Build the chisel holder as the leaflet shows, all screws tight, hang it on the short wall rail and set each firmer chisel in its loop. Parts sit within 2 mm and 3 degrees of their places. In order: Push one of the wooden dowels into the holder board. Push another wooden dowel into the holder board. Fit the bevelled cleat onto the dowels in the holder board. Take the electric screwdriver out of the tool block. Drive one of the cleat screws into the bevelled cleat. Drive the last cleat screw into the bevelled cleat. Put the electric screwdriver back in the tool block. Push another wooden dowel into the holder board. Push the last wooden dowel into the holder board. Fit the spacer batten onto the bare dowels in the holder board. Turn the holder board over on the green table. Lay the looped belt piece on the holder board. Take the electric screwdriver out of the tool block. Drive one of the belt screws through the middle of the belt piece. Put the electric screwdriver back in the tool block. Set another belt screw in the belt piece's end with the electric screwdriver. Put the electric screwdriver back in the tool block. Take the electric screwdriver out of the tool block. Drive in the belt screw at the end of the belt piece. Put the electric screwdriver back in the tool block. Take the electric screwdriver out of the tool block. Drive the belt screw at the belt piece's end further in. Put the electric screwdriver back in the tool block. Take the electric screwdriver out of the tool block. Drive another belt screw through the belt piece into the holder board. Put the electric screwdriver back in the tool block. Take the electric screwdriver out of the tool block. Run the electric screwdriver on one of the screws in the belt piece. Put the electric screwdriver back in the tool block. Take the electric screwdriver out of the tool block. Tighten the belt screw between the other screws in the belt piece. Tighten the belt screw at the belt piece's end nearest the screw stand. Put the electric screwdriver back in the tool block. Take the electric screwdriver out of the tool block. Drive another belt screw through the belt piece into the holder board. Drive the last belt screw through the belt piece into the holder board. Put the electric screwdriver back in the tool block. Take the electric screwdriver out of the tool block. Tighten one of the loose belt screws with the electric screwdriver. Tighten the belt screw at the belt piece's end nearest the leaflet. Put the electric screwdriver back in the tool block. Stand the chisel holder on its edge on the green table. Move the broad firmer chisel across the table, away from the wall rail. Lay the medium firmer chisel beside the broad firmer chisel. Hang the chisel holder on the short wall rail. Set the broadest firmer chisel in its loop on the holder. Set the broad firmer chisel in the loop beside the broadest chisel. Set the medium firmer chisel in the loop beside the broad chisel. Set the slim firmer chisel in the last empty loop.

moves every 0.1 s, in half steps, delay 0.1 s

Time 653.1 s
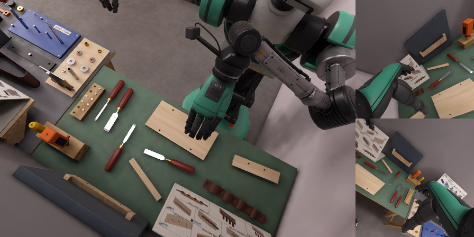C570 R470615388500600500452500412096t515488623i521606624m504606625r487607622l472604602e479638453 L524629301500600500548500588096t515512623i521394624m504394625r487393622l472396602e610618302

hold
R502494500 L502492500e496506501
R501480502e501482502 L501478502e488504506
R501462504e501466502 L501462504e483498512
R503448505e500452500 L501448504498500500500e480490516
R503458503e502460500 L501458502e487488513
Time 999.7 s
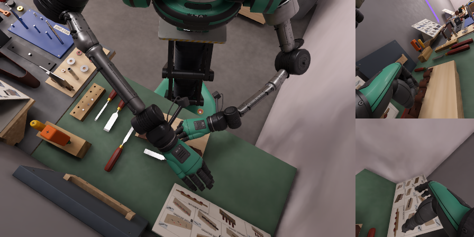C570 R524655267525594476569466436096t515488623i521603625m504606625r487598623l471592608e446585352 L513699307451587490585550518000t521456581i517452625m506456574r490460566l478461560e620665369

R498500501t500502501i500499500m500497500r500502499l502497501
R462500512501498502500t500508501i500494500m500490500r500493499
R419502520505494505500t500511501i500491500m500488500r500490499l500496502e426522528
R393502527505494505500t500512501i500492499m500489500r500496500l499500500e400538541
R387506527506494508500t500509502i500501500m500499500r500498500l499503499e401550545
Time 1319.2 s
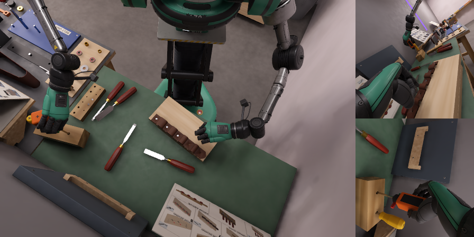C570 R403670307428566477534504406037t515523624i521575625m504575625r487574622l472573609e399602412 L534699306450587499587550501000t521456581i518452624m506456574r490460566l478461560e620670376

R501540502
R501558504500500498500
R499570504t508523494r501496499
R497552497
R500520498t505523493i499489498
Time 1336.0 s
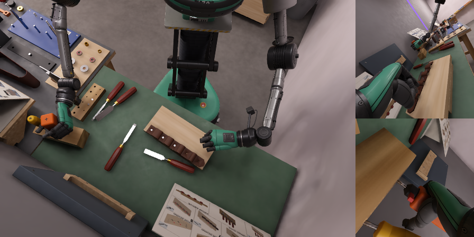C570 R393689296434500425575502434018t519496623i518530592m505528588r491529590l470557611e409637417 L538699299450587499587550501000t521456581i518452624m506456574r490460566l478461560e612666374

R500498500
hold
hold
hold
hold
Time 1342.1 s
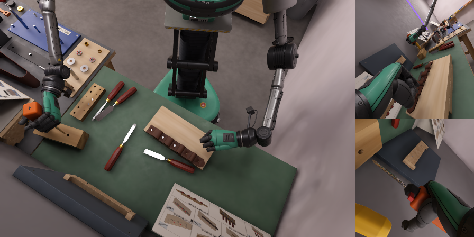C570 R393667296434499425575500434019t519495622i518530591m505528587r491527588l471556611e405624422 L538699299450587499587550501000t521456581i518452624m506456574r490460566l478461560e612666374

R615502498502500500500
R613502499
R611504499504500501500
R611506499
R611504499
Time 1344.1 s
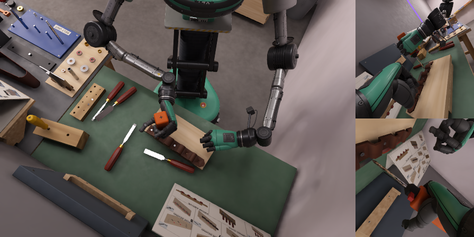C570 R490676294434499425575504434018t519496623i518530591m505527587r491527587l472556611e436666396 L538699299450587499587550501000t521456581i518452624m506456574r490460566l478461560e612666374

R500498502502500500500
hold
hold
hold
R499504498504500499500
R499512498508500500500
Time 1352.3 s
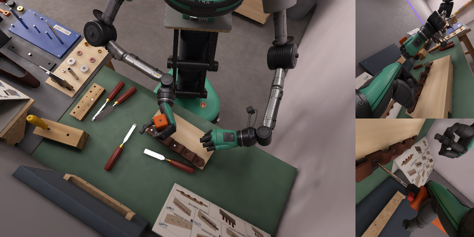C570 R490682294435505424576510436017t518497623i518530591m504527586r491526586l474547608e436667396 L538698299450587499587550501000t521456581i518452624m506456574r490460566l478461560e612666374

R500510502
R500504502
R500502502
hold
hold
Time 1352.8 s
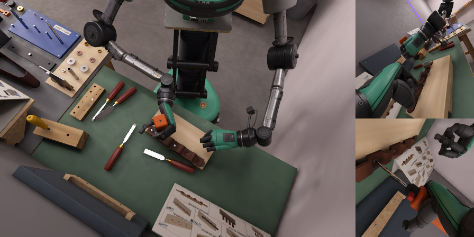C570 R490682294435505424576510435019t517495622i518530591m504527586r491526586l474546608e435667396 L538699299450587499587550501000t521456581i518452624m506456574r490460566l478461560e612666374

hold
hold
R500510500
R500514500
R502516500
hold
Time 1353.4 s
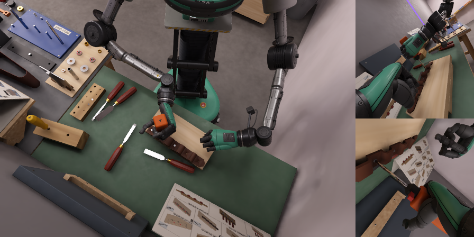C570 R490682294435505424576510435016t518498623i518530591m504527586r491526586l474546608e436667396 L538698299450587499587550501000t521456581i518452624m506456574r490460566l478461560e612666374

R500516500
hold
hold
hold
R500518502
R500522500
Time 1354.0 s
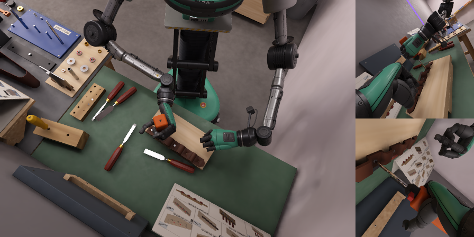C570 R490682294435505424576510436017t517496622i518530591m504527586r491526586l474546608e435666396 L538699299450587499587550501000t521456581i518452624m506456574r490460566l478461560e612666374

hold
hold
R500522502
hold
hold
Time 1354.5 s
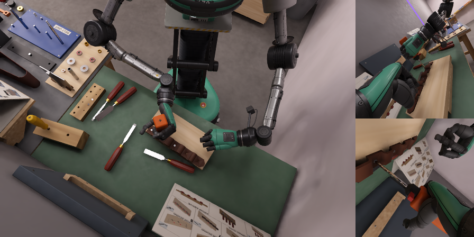C570 R490682294436506424576510436015t517498623i518530591m504527586r491527586l474546608e435666396 L538698299450587499587550501000t521456581i518452624m506456574r490460566l478461560e612666374

hold
hold
hold
hold
hold
R501514502
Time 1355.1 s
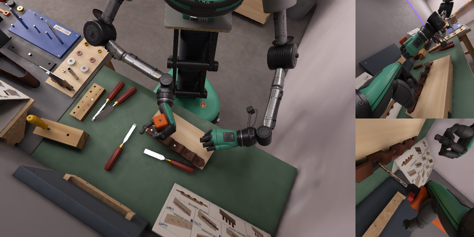C570 R490682294436506424577510436016t517497623i518530591m504527586r491527586l474546608e435666396 L538698299450587499587550501000t521456581i518452624m506456574r490460566l478461560e612666374

R502508500
R502502500
R501496502
R501488502
R500480502e497494493
R500480500
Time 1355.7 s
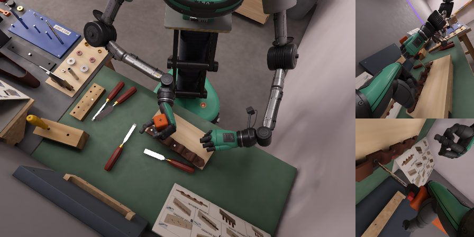C570 R490682294435505425575511435019t517495622i518530591m504527586r491526586l475546608e436667396 L538699299450587499587550501000t521456581i518452624m506456574r490460566l478461560e612666374

hold
hold
hold
hold
R497482503
R490468510
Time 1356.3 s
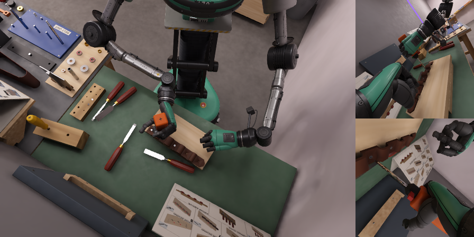C570 R490679294434504425575510435016t518498623i518530591m504527586r491526586l475546608e435666395 L538699299450587499587550501000t521456581i518452624m506456574r490460566l478461560e612666374

R473474520
R456490531
R449500535501500502500
R452502532
R469512519
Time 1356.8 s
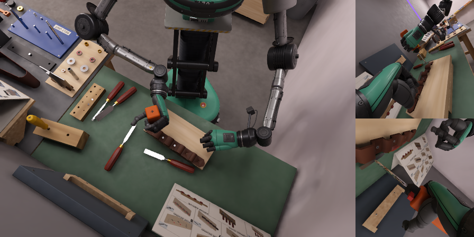C570 R482675300434504425575511435018t518495622i518530591m504527586r491526586l475546608e427661401 L538699299450587499587550501000t521456581i518452624m506456574r490460566l478461560e612666374

R488520509
R499522504
R502514500
R500506500
hold
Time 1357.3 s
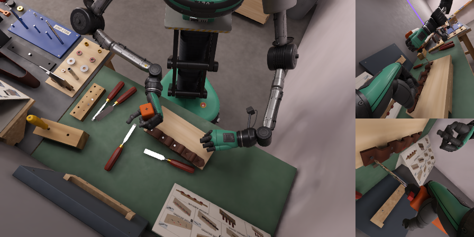C570 R478679303434503425575511435016t518498623i518530591m504527586r491526586l475546608e425661404 L538699299450587499587550501000t521456581i518452624m506456574r490460566l478461560e612666374

hold
hold
hold
R501500502
R501502504
R501502504
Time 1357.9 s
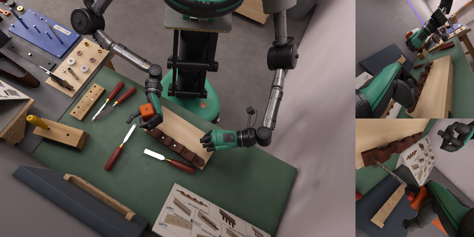C570 R478680303434503425575511435017t518497623i518530591m504527586r491526586l475546608e425661405 L538699299450587499587550501000t521456581i518452624m506456574r490460566l478461560e612666374

hold
hold
hold
hold
R500500502
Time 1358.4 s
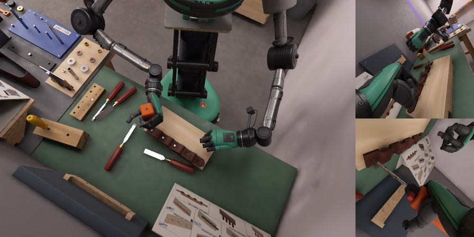C570 R478680303434503425575511435019t517495622i518530591m504527586r491526586l475546608e425661405 L538699299450587499587550501000t521456581i518452624m506456574r490460566l478461560e612666374

R500502502
R500506502
R502506500
hold
hold
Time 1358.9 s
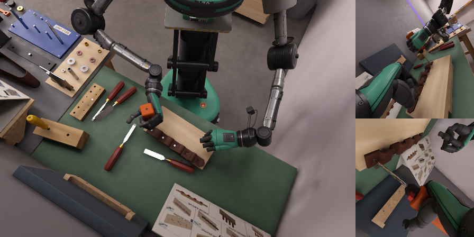C570 R478681303434503425575511435016t518497623i518530591m504527586r491526586l475546608e425661405 L538699299450587499587550501000t521456581i518452624m506456574r490460566l478461560e612666374

hold
hold
hold
L495522519499500494500
L489548539501500488500
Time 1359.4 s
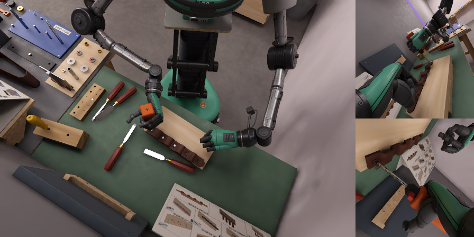C570 R478681303434503425575511435019t517495622i518530591m504527586r491526586l475546608e425661405 L538699299450587499587550501000t521456581i518452624m506456574r490460566l478461560e612666374

L487560548501500486500
L488556544501500488500
L493542529500500492500
L497528512
R500504500 L501520504
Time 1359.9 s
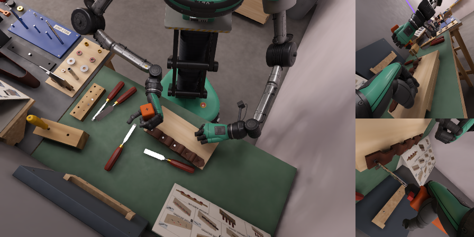C570 R478681303434503425575511435016t518498623i518530591m504527586r491526586l475546608e425661405 L536712309459591500591541501000t521456581i518452624m506456574r490460566l478461560e614670380

L501520506
L501510504502500500500
R500504500 L500508502
Rm500497489r501496490
R499506498498500501500i498495490
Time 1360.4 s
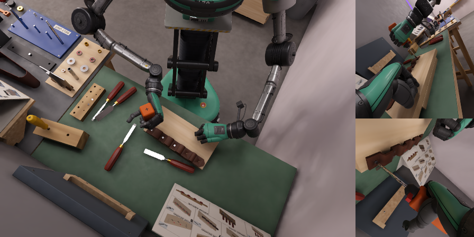C570 R478681304434504425575511435018t517495622i518530593m505527586r491526586l478548608e425661405 L536714310459591500591541502000t521456580i518452625m506456574r490460566l478461560e614671381

R499504498m499496488r501496490
Rr501497490
Ri498494490r501497490
R499508496m500497489r501497489
R499514496m500497488
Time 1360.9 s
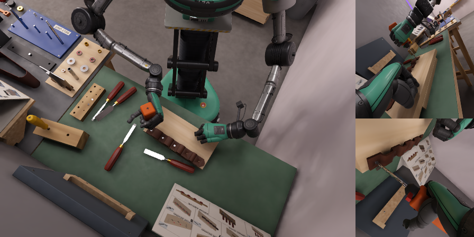C570 R478681304434504425575512435016t517497623i518530593m504525584r492525584l478548608e425661405 L536714310459591500591541502000t521456581i518452625m506456574r490460566l478461560e614671381

R499514498r501496489
hold
Ri498495489r501496489
Rm499497487r501497488
Rr501497488
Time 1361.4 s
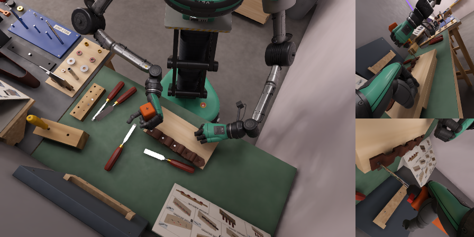C570 R478683304434504425575512435016t517497623i518530592m504525583r492523584l478547608e425661405 L536714310459591500591541502000t521456581i518452625m506456574r490460566l478461560e614671381

hold
Rr501497489
Rm499497488r501497488
Ri498495490m499497488r501497488
R501502496m499497487r501497488 L500504500
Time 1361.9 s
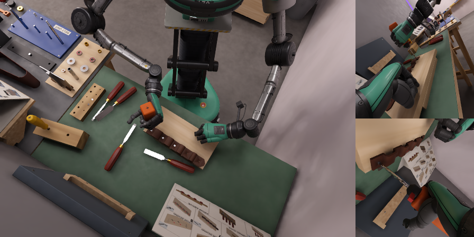C570 R478682304435504424575513435014t517498623i518530591m504524582r492522582l478547608e425661405 L536714310459591500591541502000t521456581i518452625m506456574r490460566l478461560e614671381

R501496496 L500494500
R501488496r501497488e499494496 L503474486500500502500
R502478500t499507501i499498494 L508448465498500510500
R501478502t500504501i499498494m499499491r501498491l502497498 L511432451499500514500
Ri499497493l504495497 L512432449499500514500
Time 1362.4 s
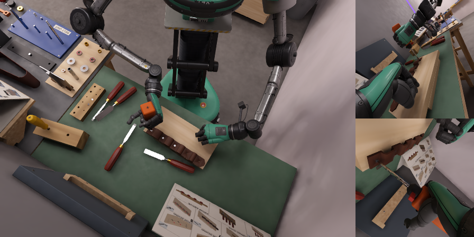C570 R478681303434503425575512435009t515501623i516527585m503522577r493521577l477544607e424660404 L537709307457590500590543502000t521456581i518452625m506456574r490460566l478461560e614669379

R498494500l504494496 L509448461500500510500
R499496498500500498500 L505476481499500506500
Rl502497498
hold
R501498502
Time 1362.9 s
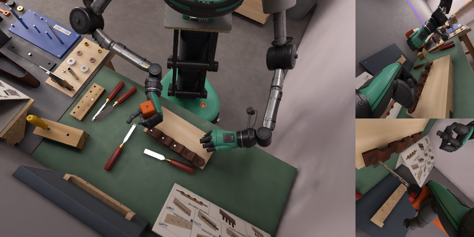C570 R477679303434503425575511435011t515499623i517528585m503523579r493521579l480537603e424660405 L538699299450586499586550501000t521456581i518452625m506456574r490460566l478461560e611666374

hold
hold
hold
R499502498504500499500
R497504495506500499500l502498499
R497506493508500500500l502496497
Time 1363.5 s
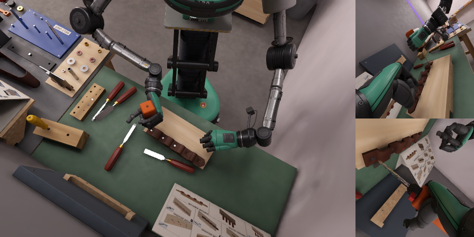C570 R478680303434503425575511435013t516498623i517529586m503523580r493522580l480537602e424660404 L538699299450586499586550501000t521456581i518452625m506456574r490460566l478461560e611666374

R499506494508500500500l503494495
R499506494506500499500l502495495
R499506496506500499500l502495496
Rl502496496
hold
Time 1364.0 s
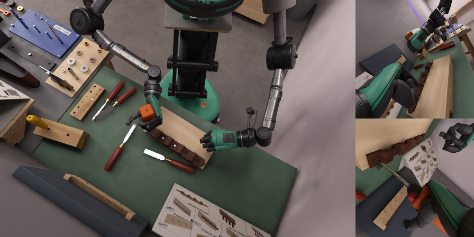C570 R477682301434507425575515436014t517497623i517529586m503523580r493522580l481532598e424659403 L538699299450586499586550501000t521456581i518452625m506456574r490460566l478461560e611666374

hold
hold
hold
R500498502
R497498503
R498500501
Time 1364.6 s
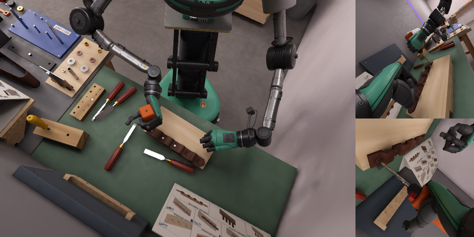C570 R477682302434508425575516436016t516495622i517529586m503523580r493522580l481531598e424659403 L538699299450586499586550501000t521456581i518452625m506456574r490460566l478461560e611666374

R500502500
R500504500
R500506502
hold
hold
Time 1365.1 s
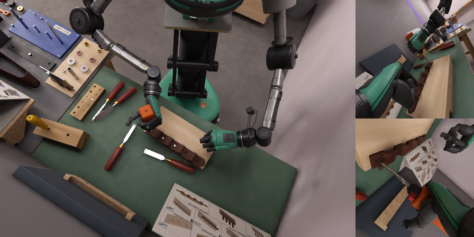C570 R477683302434508425575515436014t517497623i517529586m503523580r493522580l481531598e424659404 L538699299450586499586550501000t521456581i518452625m506456574r490460566l478461560e611666374

hold
hold
hold
L495522521501500494500e514506511
L489546540501500488500
